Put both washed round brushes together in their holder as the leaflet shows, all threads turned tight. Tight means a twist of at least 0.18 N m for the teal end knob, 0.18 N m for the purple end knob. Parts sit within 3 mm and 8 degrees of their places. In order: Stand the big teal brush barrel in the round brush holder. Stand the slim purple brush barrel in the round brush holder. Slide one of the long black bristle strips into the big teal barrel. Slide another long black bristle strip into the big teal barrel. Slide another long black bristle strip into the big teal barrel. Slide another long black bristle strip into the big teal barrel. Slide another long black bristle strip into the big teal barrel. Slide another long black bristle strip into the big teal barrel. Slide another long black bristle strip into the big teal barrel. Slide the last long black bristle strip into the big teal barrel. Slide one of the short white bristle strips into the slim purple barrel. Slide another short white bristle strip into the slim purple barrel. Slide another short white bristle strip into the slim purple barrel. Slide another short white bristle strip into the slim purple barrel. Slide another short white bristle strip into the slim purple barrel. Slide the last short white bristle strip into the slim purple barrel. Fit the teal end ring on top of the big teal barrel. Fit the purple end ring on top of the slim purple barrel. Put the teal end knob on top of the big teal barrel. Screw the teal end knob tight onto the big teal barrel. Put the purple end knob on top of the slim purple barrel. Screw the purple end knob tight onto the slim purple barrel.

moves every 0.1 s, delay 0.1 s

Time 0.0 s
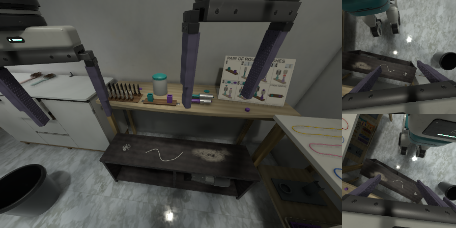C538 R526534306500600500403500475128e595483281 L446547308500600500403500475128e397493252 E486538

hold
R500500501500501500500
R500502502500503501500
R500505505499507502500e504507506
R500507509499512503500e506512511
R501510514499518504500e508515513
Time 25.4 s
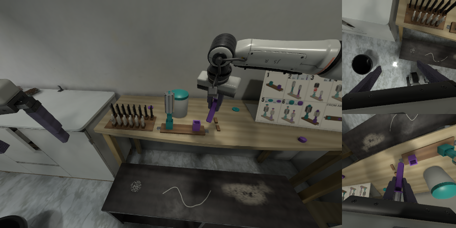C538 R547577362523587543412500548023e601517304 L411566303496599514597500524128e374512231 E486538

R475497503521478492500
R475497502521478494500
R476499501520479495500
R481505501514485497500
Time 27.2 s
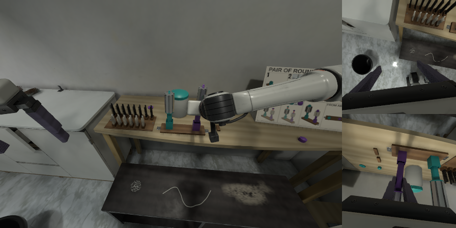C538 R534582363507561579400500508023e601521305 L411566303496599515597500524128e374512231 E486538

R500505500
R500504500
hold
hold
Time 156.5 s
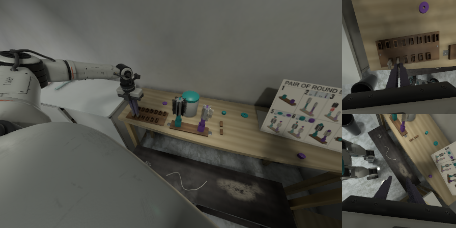C546 R610567267484596524584500555051e620521177 L447629383500600501596500473006e402537327 E538546

L511454496499502501500
L524453492499505501500
L536456488499507500500e512487508
L543457486499508500500
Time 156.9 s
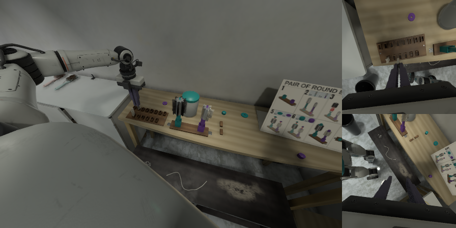C546 R610567267484596524584500555051e620521177 L457609379500600501594500467006e403533327 E538546

L545457485500508500500
L545459484500508500500
L545460485499508500500
L546461485499508500500e532477513
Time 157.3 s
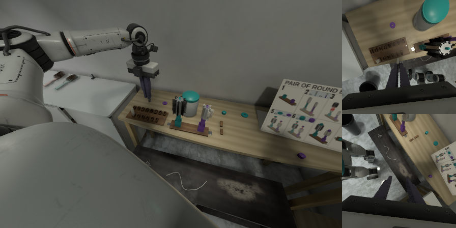C546 R610566267484596524584500555051e620521177 L477590373500600501590500455006e413526333 E538546

L548463484499508500500e535474511
L551470483500509500500
L555479482500509500500
L558490481500509499500
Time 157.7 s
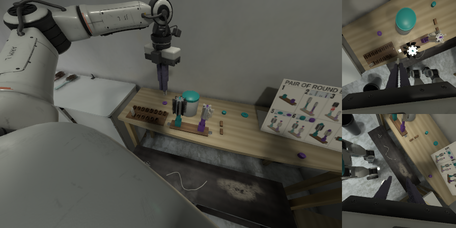C546 R610566267484596524584500555051e620520177 L499576365499600500583501444006e430516338 E538546

L560498480500509499500
L560502480500508499500
L559505481500508499500
L555509482500508499500e549498498
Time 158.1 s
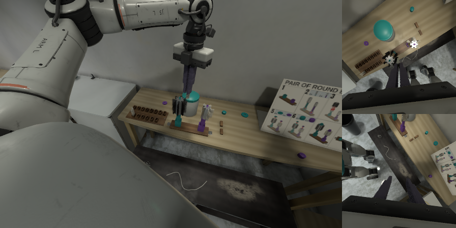C546 R610566267484596524584500555051e620520177 L525577356499600500575500434006e452513340 E538546

L547514485500507499500e542500496
L528519491500504499500e525507499
L510520497500502499500e508509502
L501513500
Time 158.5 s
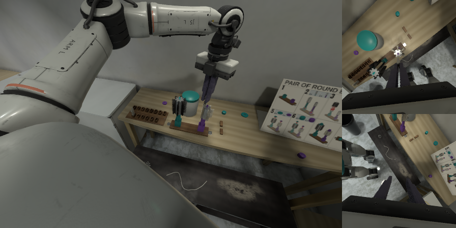C546 R610566267484596524584500555051e620520177 L539584352500600500570500429006e465515339 E538546

hold
hold
L500500501
L500500501
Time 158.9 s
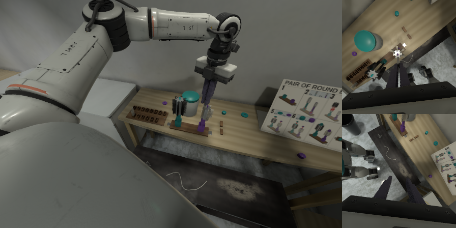C546 R610567267484596524584500555051e620521177 L539585352500600500570500429006e464516339 E538546

L500500500500502500500
L500500500501503500500
L500501501501503500500
L500502501500502500500
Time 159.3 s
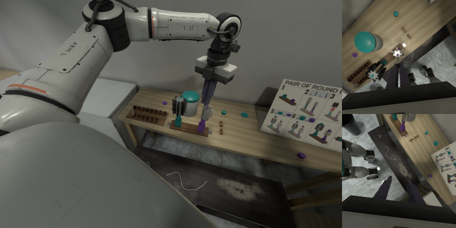C546 R610566267484596524584500555051e620521177 L539586352500600501567500426006e465516339 E538546

L500504501
L500505500500501500500
L499506500
L499505500
